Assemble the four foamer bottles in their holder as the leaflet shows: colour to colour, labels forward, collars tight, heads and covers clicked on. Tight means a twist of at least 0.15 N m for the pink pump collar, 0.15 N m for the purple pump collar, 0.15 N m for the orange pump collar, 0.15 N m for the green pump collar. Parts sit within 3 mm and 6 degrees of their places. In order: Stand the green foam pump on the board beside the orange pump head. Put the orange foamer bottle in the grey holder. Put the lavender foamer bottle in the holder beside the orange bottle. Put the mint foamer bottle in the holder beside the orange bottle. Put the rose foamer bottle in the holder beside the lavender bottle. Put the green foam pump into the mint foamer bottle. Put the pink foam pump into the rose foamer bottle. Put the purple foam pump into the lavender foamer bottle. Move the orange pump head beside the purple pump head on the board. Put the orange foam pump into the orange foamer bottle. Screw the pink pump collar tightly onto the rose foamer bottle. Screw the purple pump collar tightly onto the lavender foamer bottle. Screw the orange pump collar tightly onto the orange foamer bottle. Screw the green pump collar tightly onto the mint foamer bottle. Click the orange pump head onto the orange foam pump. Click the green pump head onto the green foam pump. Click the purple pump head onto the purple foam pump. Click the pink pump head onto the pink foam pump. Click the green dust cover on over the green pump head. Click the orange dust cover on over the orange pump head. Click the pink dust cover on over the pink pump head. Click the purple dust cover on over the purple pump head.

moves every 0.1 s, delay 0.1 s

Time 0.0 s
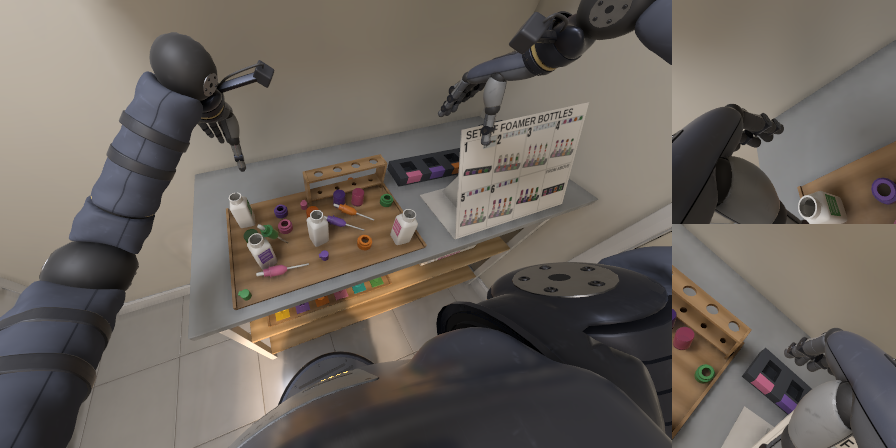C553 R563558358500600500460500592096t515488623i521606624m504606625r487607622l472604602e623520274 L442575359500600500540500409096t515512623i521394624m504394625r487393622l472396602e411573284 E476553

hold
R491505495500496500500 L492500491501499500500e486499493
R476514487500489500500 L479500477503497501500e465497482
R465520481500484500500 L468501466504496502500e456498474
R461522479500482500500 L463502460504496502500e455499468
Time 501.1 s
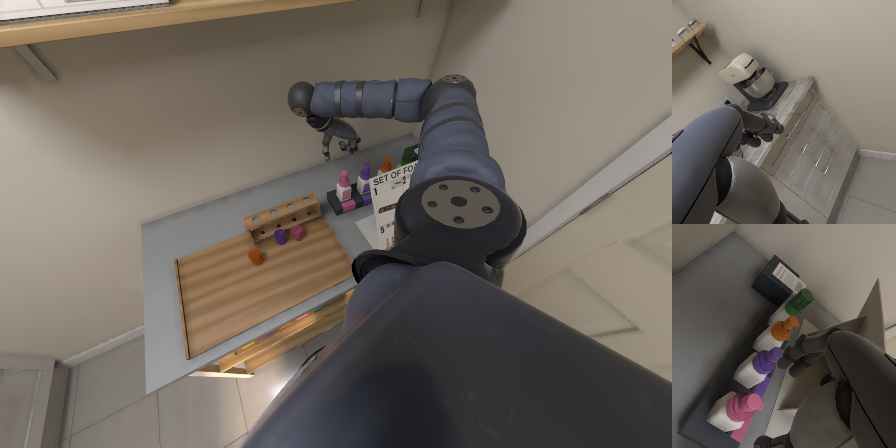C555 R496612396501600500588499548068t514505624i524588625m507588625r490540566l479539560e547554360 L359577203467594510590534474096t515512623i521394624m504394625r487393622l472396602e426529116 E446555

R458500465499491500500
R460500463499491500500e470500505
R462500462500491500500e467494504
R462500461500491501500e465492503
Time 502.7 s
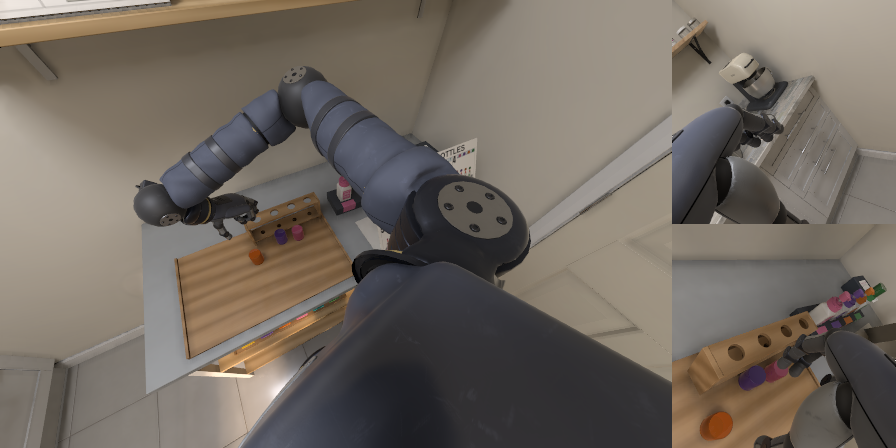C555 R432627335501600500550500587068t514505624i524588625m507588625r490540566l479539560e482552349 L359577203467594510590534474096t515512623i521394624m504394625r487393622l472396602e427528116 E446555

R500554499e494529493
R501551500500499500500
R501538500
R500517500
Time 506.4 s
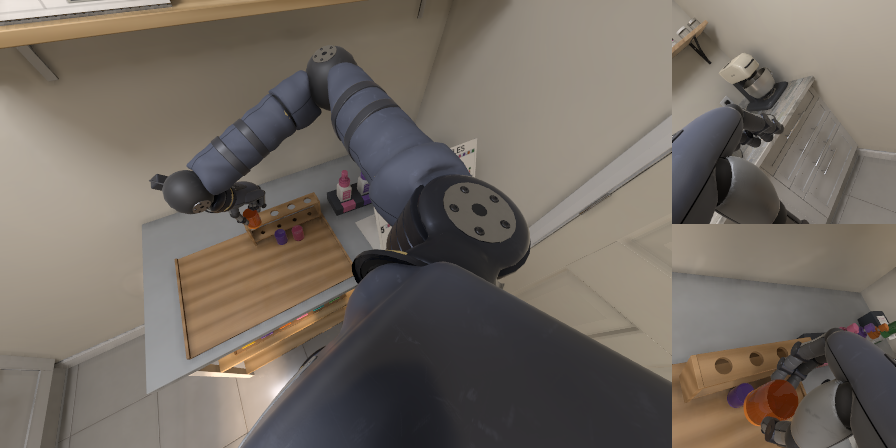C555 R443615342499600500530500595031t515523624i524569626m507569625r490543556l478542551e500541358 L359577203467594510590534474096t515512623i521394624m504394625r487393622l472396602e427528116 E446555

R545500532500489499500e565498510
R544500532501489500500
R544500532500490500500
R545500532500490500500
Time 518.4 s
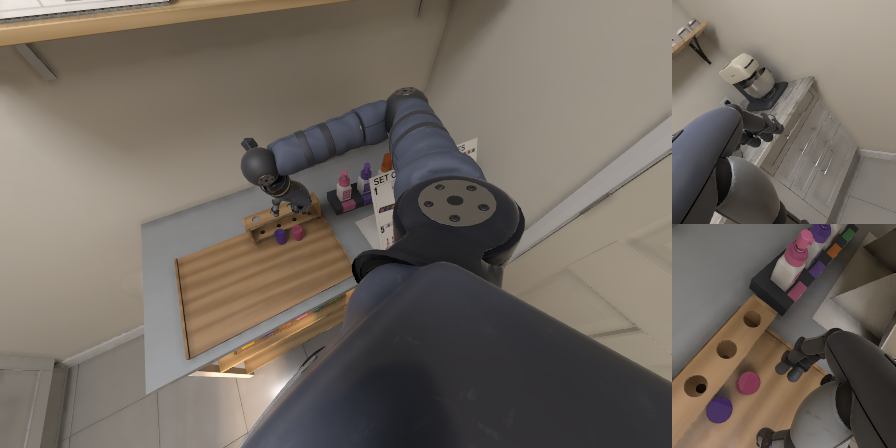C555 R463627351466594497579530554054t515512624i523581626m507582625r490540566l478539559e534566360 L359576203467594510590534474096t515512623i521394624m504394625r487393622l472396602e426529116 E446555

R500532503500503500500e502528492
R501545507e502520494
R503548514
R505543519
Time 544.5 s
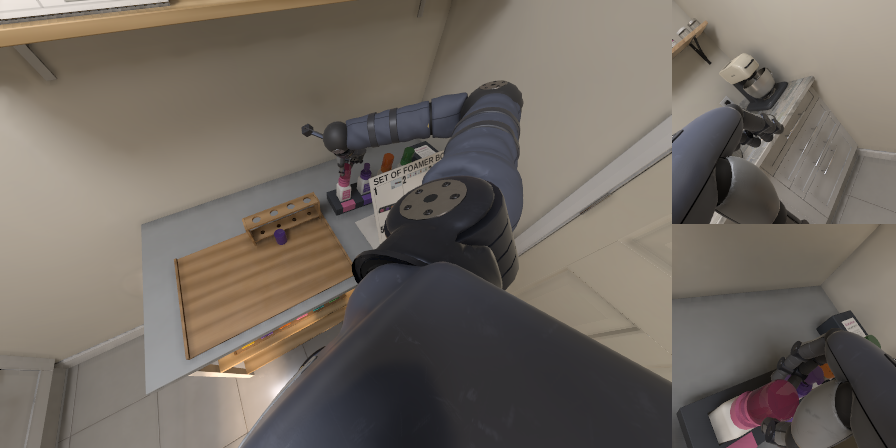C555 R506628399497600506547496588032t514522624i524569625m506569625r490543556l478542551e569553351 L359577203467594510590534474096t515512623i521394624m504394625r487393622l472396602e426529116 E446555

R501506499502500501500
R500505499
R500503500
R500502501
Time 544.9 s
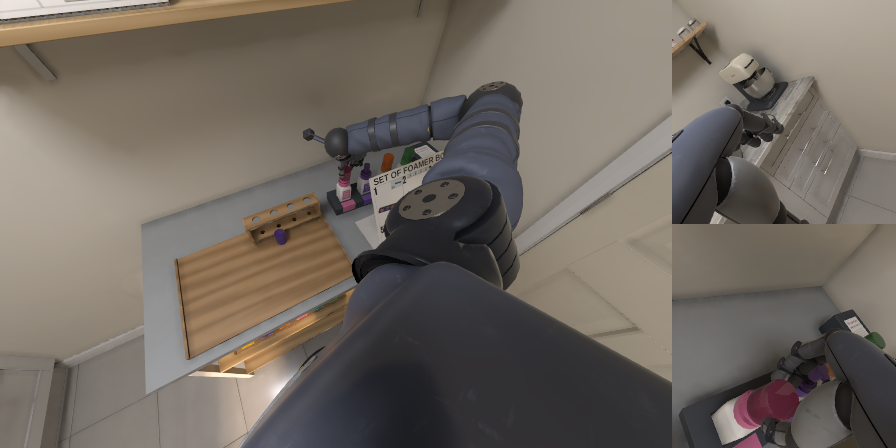C555 R506630399496600508547495588032t514522624i524569625m506569625r490543556l478542551e569553351 L359577203467594510590534474096t515512623i521394624m504394625r487393622l472396602e426529116 E446555

hold
R499501501
hold
R499500501
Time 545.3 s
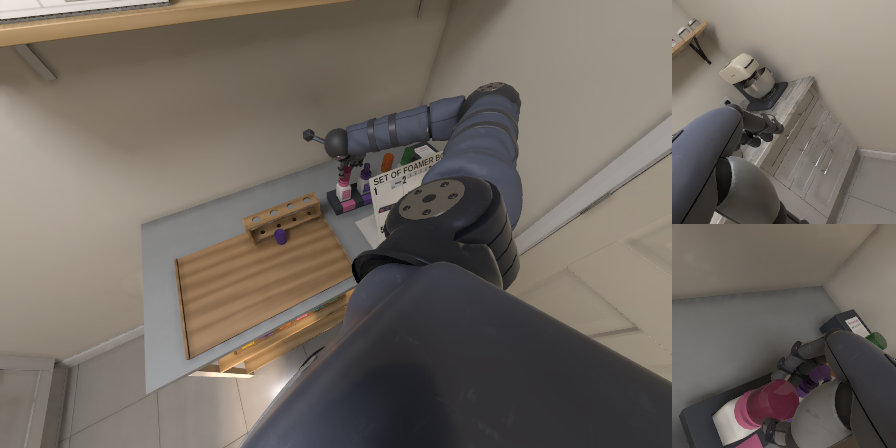C555 R506631399496600508547495588032t514522624i524569625m506569625r490543556l478542551e568554351 L359577203467594510590534474096t515512623i521394624m504394625r487393622l472396602e426529116 E446555

R499501502499500500500
R499501503497500499500
R499501502495500498500
R499501502495500498500
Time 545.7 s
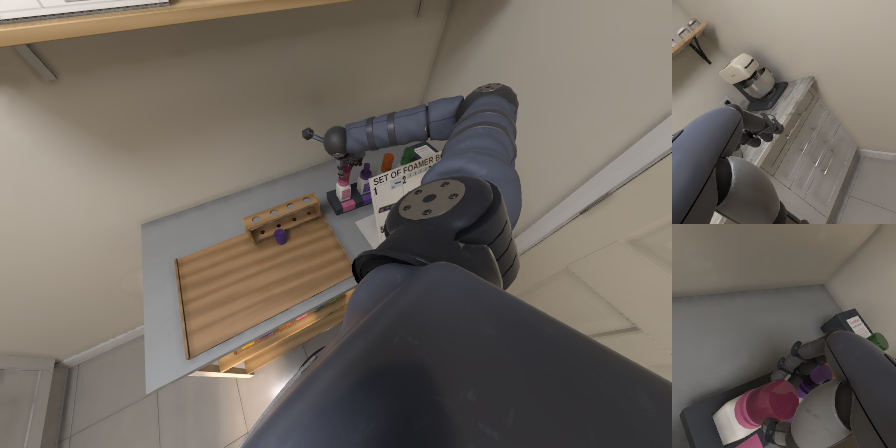C555 R506631400497600504547498588032t514522624i524569625m506569625r490543556l478542551e567554352 L359577203467594510590534474096t515512623i521394624m504394625r487393622l472396602e426529116 E446555

R499501502496500498500
hold
R500501500499500499500
Rt503519495i498492498m500491497
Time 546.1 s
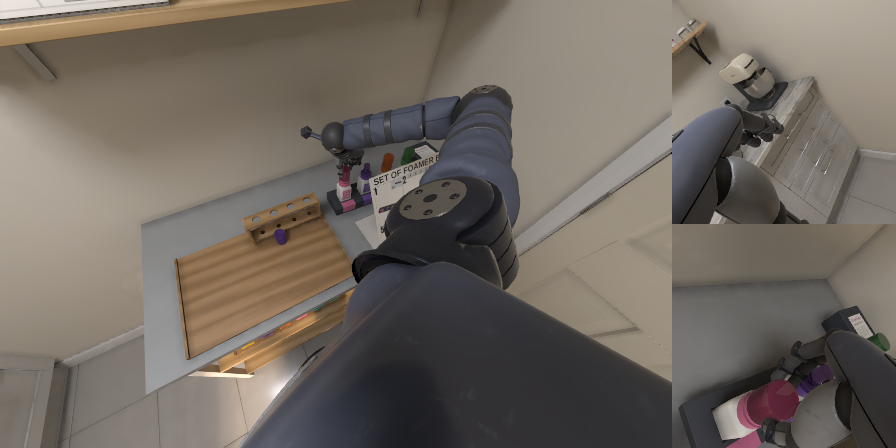C555 R506631400500600500547500588032t514522624i524569625m506569625r490543556l478542551e566555352 L359577203467594510590534474096t515512623i521394624m504394625r487393622l472396602e426529116 E446555

hold
hold
R500502500
R500503500
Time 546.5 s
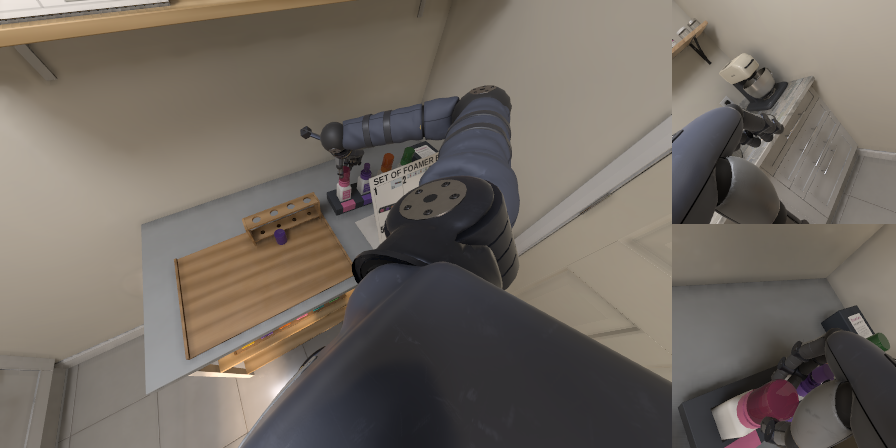C555 R506632400500600500547500588032t515522624i524569625m506569625r490543556l478542551e566555352 L359577203467594510590534474096t515512623i521394624m504394625r487393622l472396602e426529116 E446555

R500504499
R501504500t502523493i498489497m500488496
R501504500t502526492i498487497m500487495
Rt503530490i498485496m500485494
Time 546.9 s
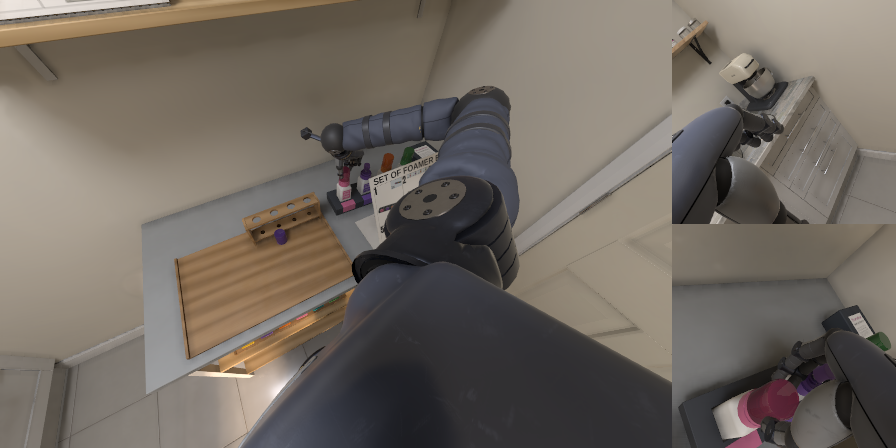C555 R506632400499600500547500588031t515523624i524569625m506569625r490543556l478542551e566555352 L359577203467594510590534474096t515512623i521394624m504394625r487393622l472396602e426529116 E446555

hold
Rt502529490
R500501501500500500500t502529491i498486496m500486495
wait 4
R500500500
hold
hold
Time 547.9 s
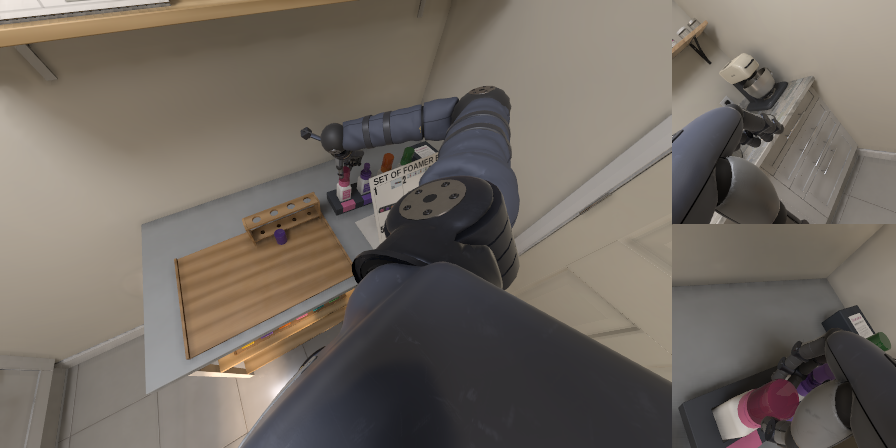C555 R506632400499600500547500588031t515523624i524569625m506569625r490543556l478542551e566555352 L359577203467594510590534474096t515512623i521394624m504394625r487393622l472396602e426529116 E446555

hold
Rt501522494i498489497m500489496
R500502500t500508498i499496499m500496499
R501504500t500499500i500501500m500501500
Rt500498500i500502500m500502500
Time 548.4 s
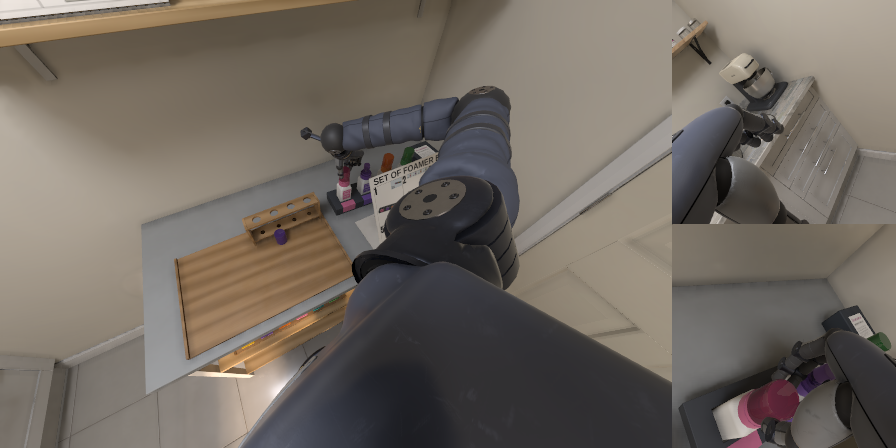C555 R506632400499600501547500588033t515522624i523570625m506570625r490543556l478542551e566555352 L359577203467594510590534474096t515512623i521394624m504394625r487393622l472396602e426529116 E446555

Rt500497500i500504500m500503500
Rt500497500i500504500m500504500
Rt500489500i500512500m500512500r500498504l500500503
Rt500486500i500515500m500515500l500499503
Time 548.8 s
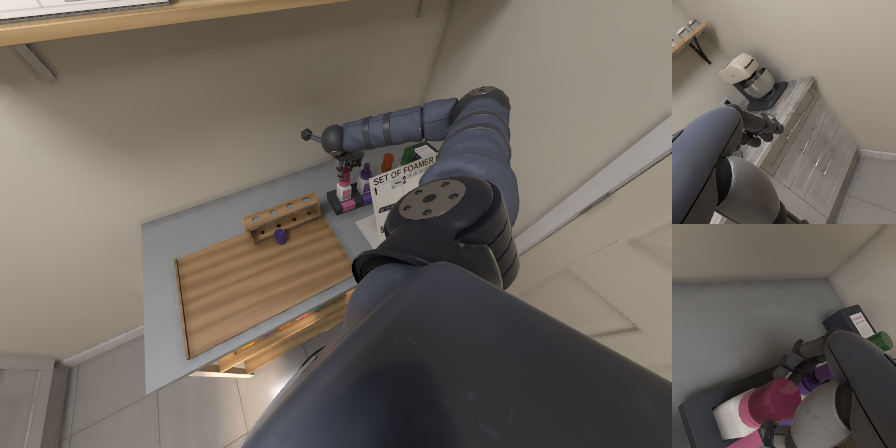C555 R506633400500600500547500588044t515517624i524576625m506576625r490543556l478542552e566556352 L359577203467594510590534474096t515512623i521394624m504394625r487393622l472396602e426529116 E446555

Rm500512500r500498507l501498506
Ri500506500r500499504
Rr500500504l500500503
Rr500500502l500500502
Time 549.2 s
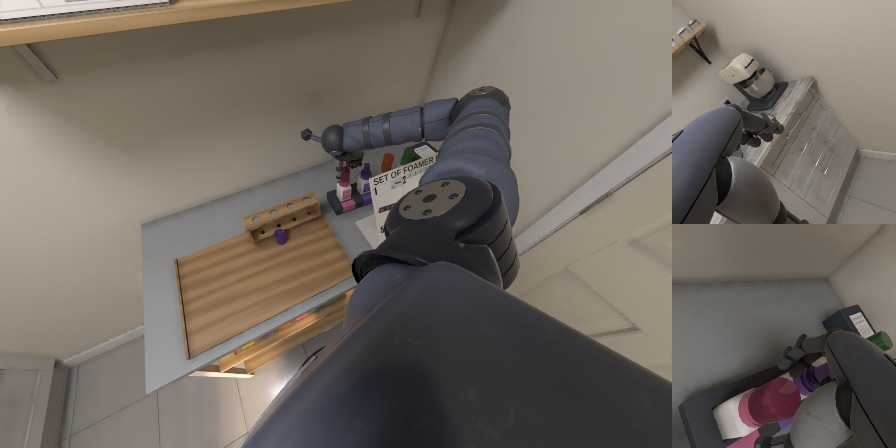C555 R506633400499600500547500588068t515505624i524588625m506588625r490541563l479540557e566556352 L359577203467594510590534474096t515512623i521394624m504394625r487393622l472396602e426529116 E446555

R500500500r500500502l500500502
Rr500500502
hold
Rr500499501l500499501
R500497500
R499481500
R498465498499499500500
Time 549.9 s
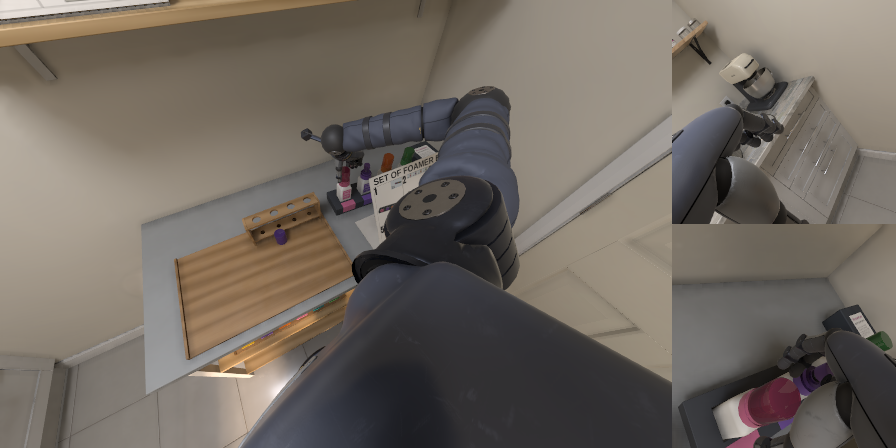C555 R506632400500600500547500588068t515505624i524588625m506588625r490540566l478539560e567555352 L359577203467594510590534474096t515512623i521394624m504394625r487393622l472396602e426529116 E446555

R494462494499492498500
R489466489499483496500
R482475485498477495500
R479483482498474494500
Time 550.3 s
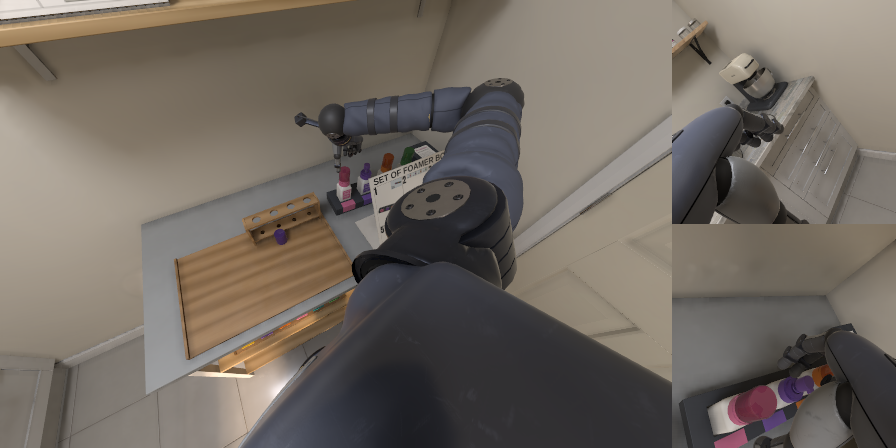C555 R502616397503600499531500595068t515505624i524588625m506588625r490540566l478539560e569551351 L359577203467594510590534474096t515512623i521394624m504394625r487393622l472396602e426529116 E446555

R476491479499473493500
R475496478500474493500
R475498477500474494500
R475499477500473494500
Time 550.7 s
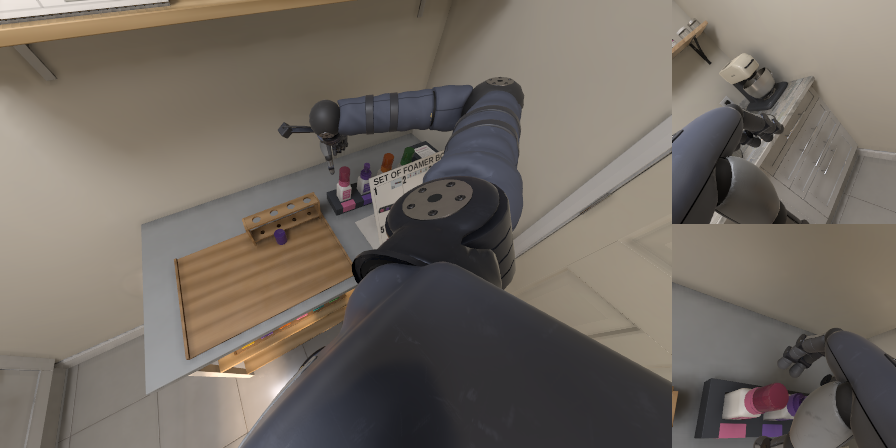C555 R492612387514599502491500600068t515505624i524588625m506588625r490540566l478539560e567552351 L359577203467594510590534474096t515512623i521394624m504394625r487393622l472396602e426529116 E446555

R475500476501473494500
R475500476502474495500
R475501476503474495500
R476501477504474495500
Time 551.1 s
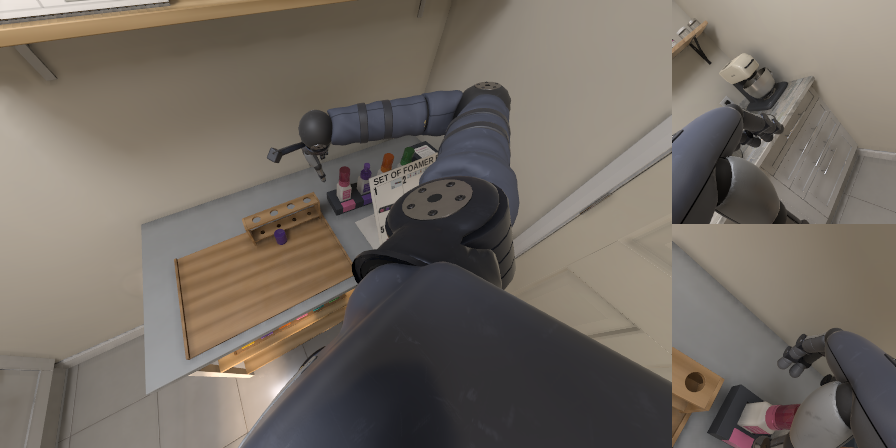C555 R481612377521597511452500588068t515505624i524588625m506588625r490540566l478539560e563555353 L359577203467594510590534474096t515512623i521394624m504394625r487393622l472396602e426529116 E446555

R476501476504474496500
R477500476504474496500
R477500476504473496500
R477500476505473497500e490504503
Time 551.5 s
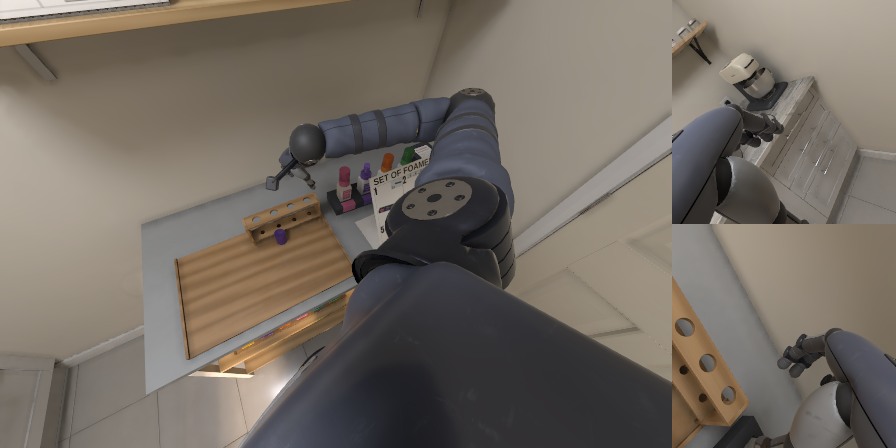C555 R471612367520594526421500562068t515505624i524588625m506588625r490540566l478539560e559558355 L359577203467594510590534474096t515512623i521394624m504394625r487393622l472396602e426529116 E446555

R477500476505474497500e489503504
R477501476506474498500
R477502476506473499500
R478505477506474499500
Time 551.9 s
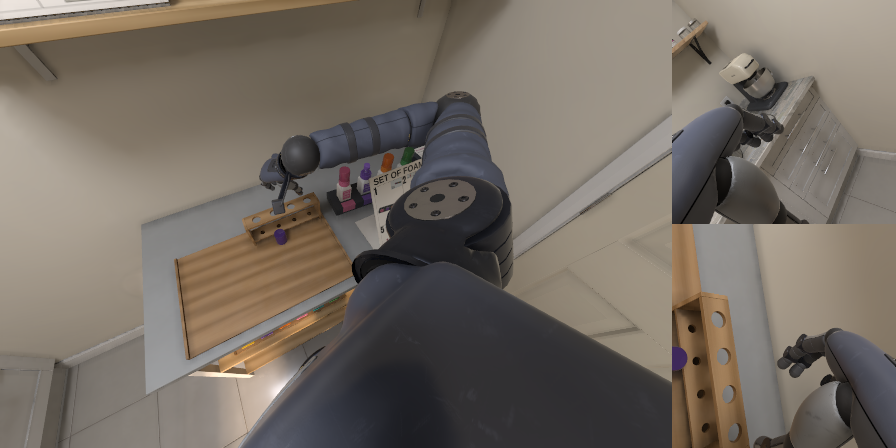C555 R461612359512591539405500530068t515505624i524588625m506588625r490540566l478539560e556560356 L359577203467594510590534474096t515512623i521394624m504394625r487393622l472396602e426529116 E446555

R480509478506474500500
R482514480506473501500
R486521484506473501500
R490528489506475502500
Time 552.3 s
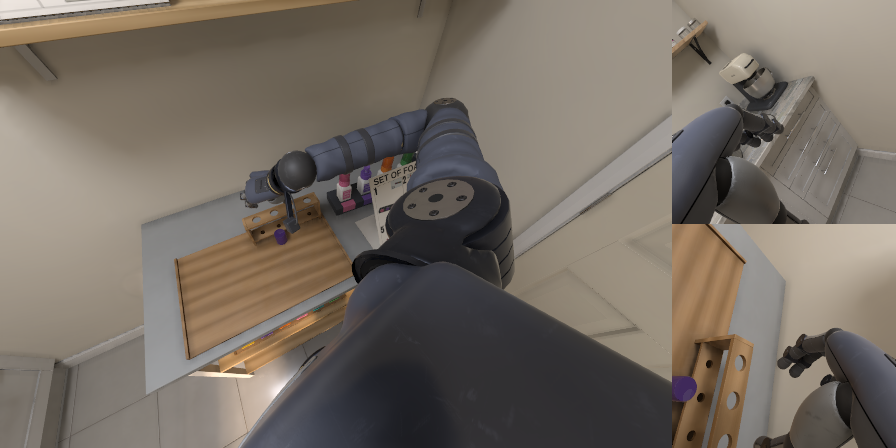C555 R450617348492586550401500484068t515505624i524588625m506588625r490540566l478539560e552564357 L359577203467594510590534474096t515512623i521394624m504394625r487393622l472396602e426529116 E446555

R495534494504478502500
R500540499503482502500
R502546505502490501500
R503549509
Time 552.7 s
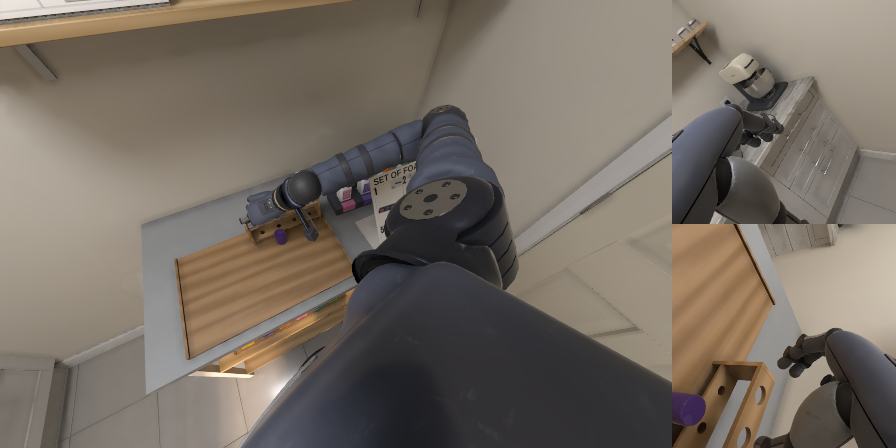C555 R448633346475582551411500455068t515505624i524588625m506588625r490540566l478539560e553568355 L359577203467594510590534474096t515512623i521394624m504394625r487393622l472396602e426529116 E446555

R504547515
R505541519500500501500e496511498
R503524513e497506499
hold
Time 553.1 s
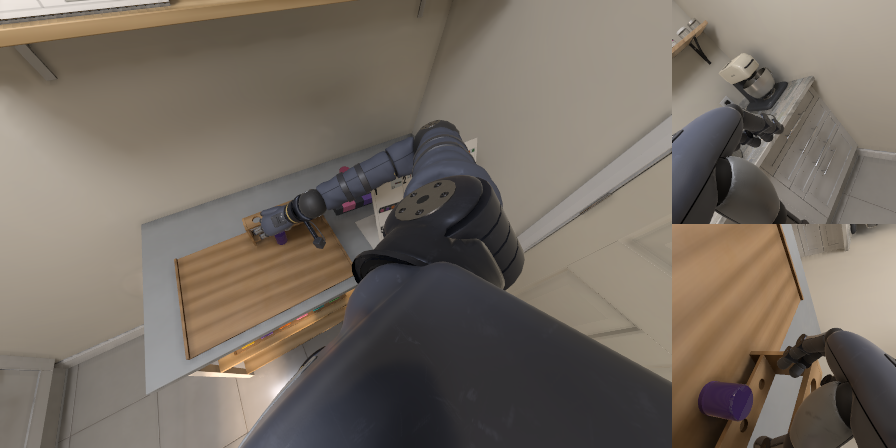C555 R449651352474582551411500454068t515505624i524588625m506588625r490540566l478539560e552573354 L359577203467594510590534474096t515512623i521394624m504394625r487393622l472396602e427529116 E446555

hold
hold
hold
hold
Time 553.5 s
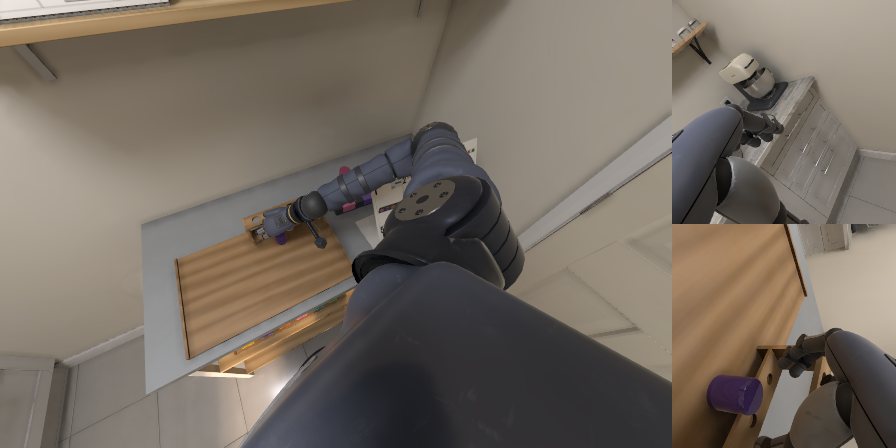C555 R449652353473582551411500454068t515505624i524588625m506588625r490540566l478539560e552574354 L359577203467594510590534474096t515512623i521394624m504394625r487393622l472396602e426529116 E446555

R500509500t500510500i500491500m500492500
R500517500500499499500t500514500i500488500m500488500
R500520500t500513500i500488500m500488500
R499518500t500511500i500488500m500488500
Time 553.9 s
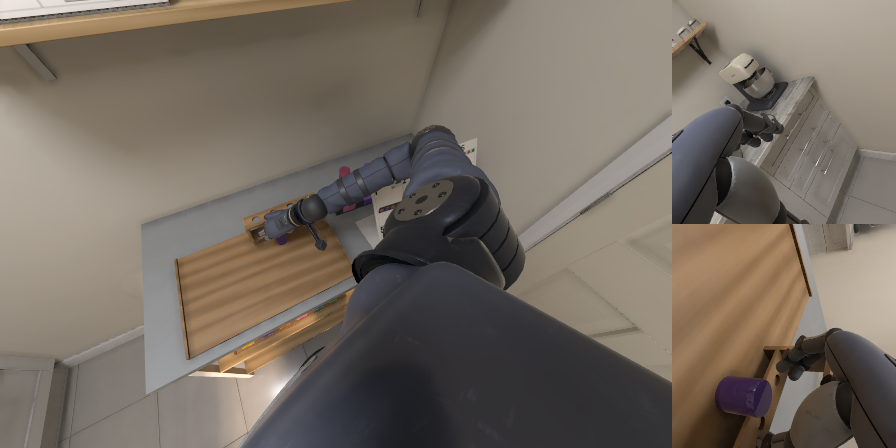C555 R449657353474582551411500454049t515515624i524579625m506579625r490540566l478539560e550577354 L359577203467594510590534474096t515512623i521394624m504394625r487393622l472396602e426529116 E446555

R499513499t500509500i500490500m500490500
R500507500t500507500i500495500m500495500
R501504500t501499500i500499500m500501500
Rt503511497i499494498m500496498r500500499l501501498
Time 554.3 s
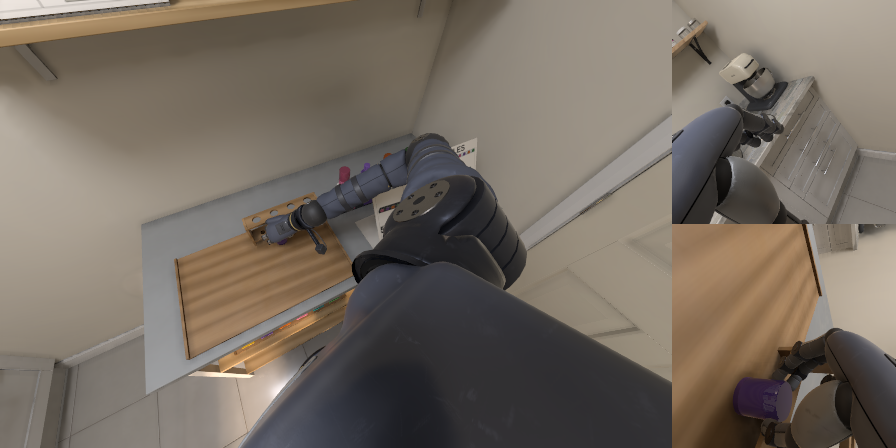C555 R449662353474582551411500454034t513521624i524571626m506570625r490540566l478539560e549580353 L359577203467594510590534474096t515512623i521394624m504394625r487393622l472396602e426529116 E446555

Rt504523494i499488497m500489496r500500497l501500497
Rt504531490i498484496m500485495
Ri498484496r500500497l501500497
Rt504531490i498483496m499485495r500500497
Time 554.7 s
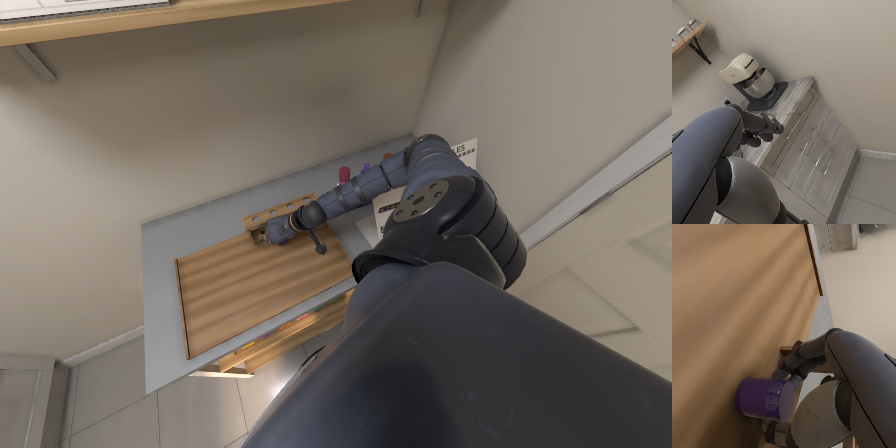C555 R449662353474582551411500454031t514523624i524570625m507569625r490540563l479539557e549580353 L359577203467594510590534474096t515512623i521394624m504394625r487393622l472396602e426529116 E446555

Ri498483495l501500497
Rt504530490m499486495r500500497l500500498
Rt504528491i498484496m500487495l500500498
Rt504526492i499486496m500488496r500500497l500500498
R500499499t503524493i499487497m500489496r499501498l500501498
R498491490t503523494m500490497
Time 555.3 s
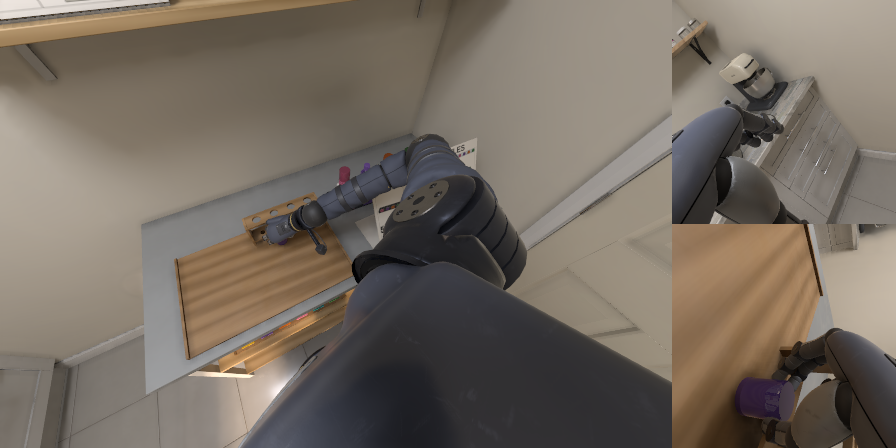C555 R449662353474582551411500454031t514523624i524570625m506568625r491540558l479539553e549580353 L359577203467594510590534474096t515512623i521394624m504394625r487393622l472396602e426529116 E446555

R496480482t503522494r499501499
R495465481t502519495i498489497m500492497r500501499l500501499
R496454485t502514497i498491498m499493498
R498448491r500501499l500501499
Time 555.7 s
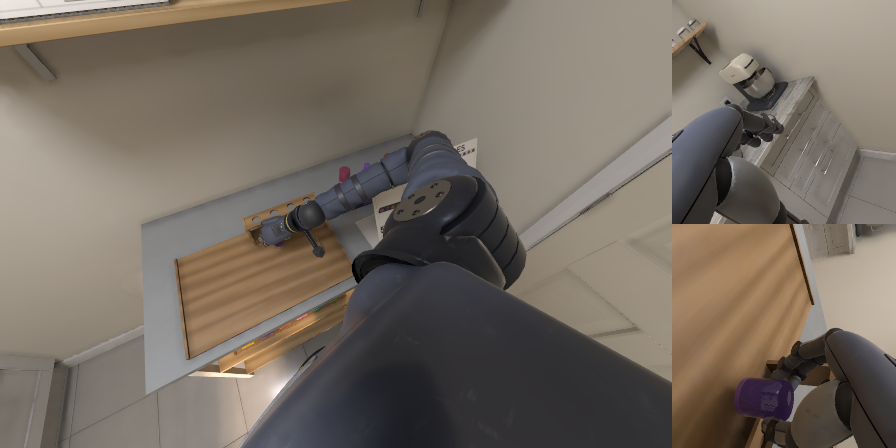C555 R448653347474582551411500454032t515523624i524570625m507569625r490541557l479540552e550577353 L359577203467594510590534474096t515512623i521394624m504394625r487393622l472396602e426529116 E446555

R499446496499501500500t502515497i499491498r500501499
R500446499499506500500t502519495i499489497m500492497r500502499
R502448502500511500500t502523494i499488497m500491497
R510452508500515500500t502526493i499486497m500489496
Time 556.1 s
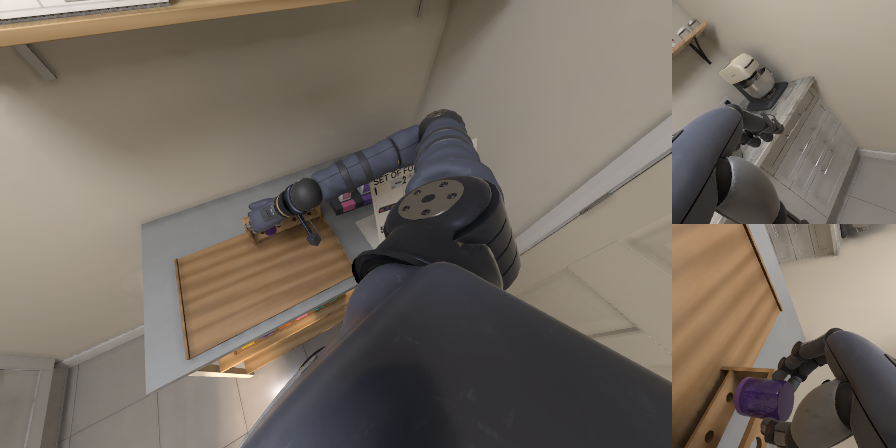C555 R448627345477582552409500459032t515522624i524570625m506568625r490542556l478541551e553565356 L359577203467594510590534474096t515512623i521394624m504394625r487393622l472396602e426529116 E446555

R519458516500517500500t502527492i498486496
R528471524500518500500t503527492i498484496m500487496
R535484530500519500500t503526493i498485496m500488496
R539494532500519500500
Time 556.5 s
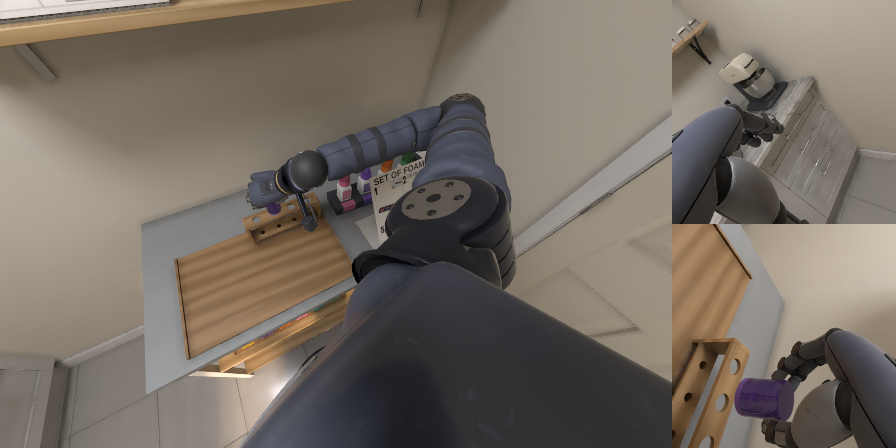C555 R458611353491582556401500484031t515523624i524569626m506568625r490543556l478541551e563556354 L359577203467594510590534474096t515512623i521394624m504394625r487393622l472396602e427529116 E446555

R539499533500518500500t503524493i498487496m499489496
R539500533500518499500t503523494i498488497m499490496
R539500534500518499500t502518495i499490497m499492497
R539500534500518500500t502517496i499490498
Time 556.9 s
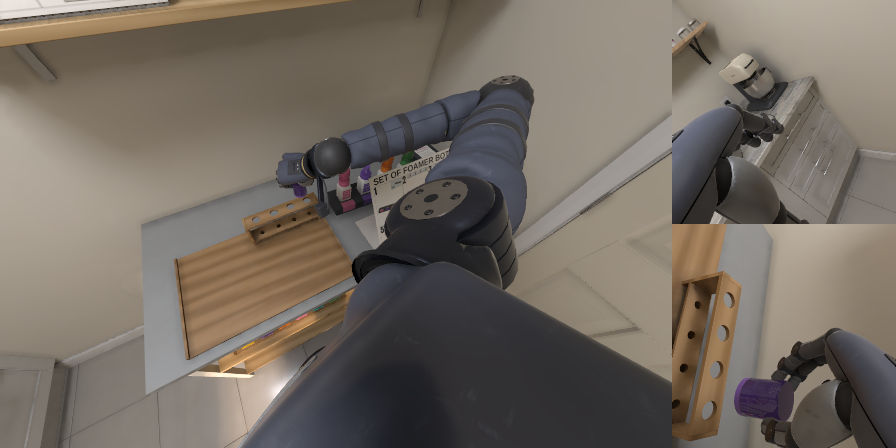C555 R476610367507583556401500512031t515522624i524569625m506568625r490543556l478541551e575547347 L359577203467594510590534474096t515512623i521394624m504394625r487393622l472396602e426529116 E446555

R540501533500519500500m500493498e519486486
R540501534501519500500t502519495m500492497
R539500534501518500500
R540500533500518499500
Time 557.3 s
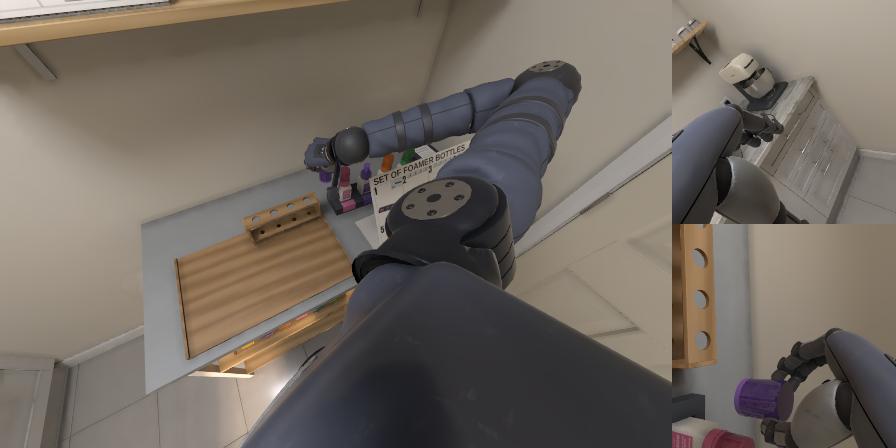C555 R494610382522582552408499540032t515522624i524570626m506568625r490543556l478541551e582541341 L359577203467594510590534474096t515512623i521394624m504394625r487393622l472396602e426529116 E446555

R540500534500518499500
R539500534500518500500t501520495i499488497
R539502534500518500500t501522495m500491497
R539506534500518500500
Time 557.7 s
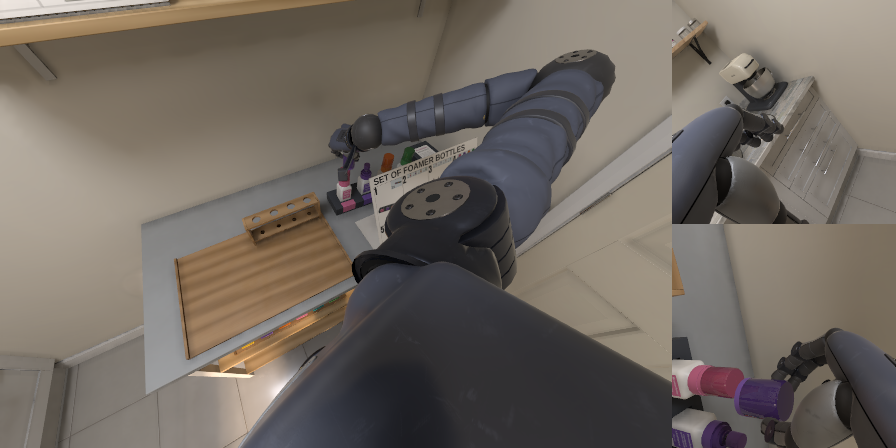C555 R512611397535583544422500563032t515522624i524570626m506568625r490543556l478541551e585537338 L359577203467594510590534474096t515512623i521394624m504394625r487393622l472396602e426529116 E446555

R536512531500517500500i498488497
R524521521501512500500t503523494i498487497m500490497
R512527510501507499500t503522494
R504519503t503521495i498488497
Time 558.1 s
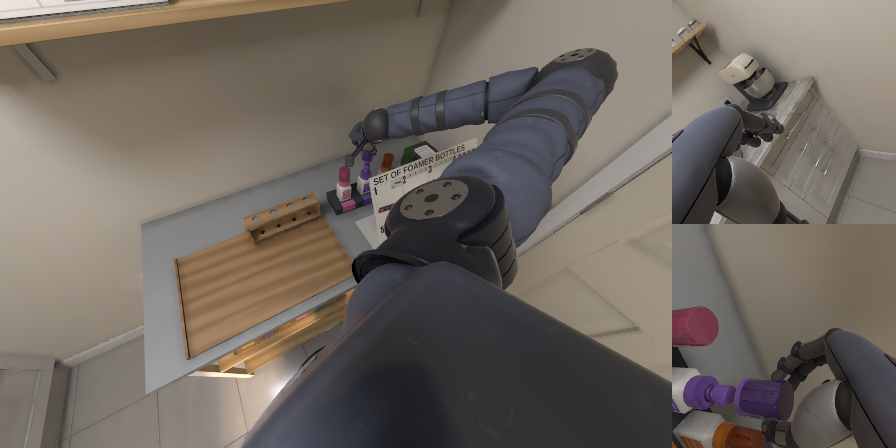C555 R526618408544583535438500578031t514522624i524569626m506568626r490543556l478541551e582539340 L359576203467594510590534474096t515512623i521394624m504394625r487393622l472396602e426529116 E446555

Rt502517496i498490497m499492497
R500500499500500500500
R500499499t502516496m500493497
Rt502518496
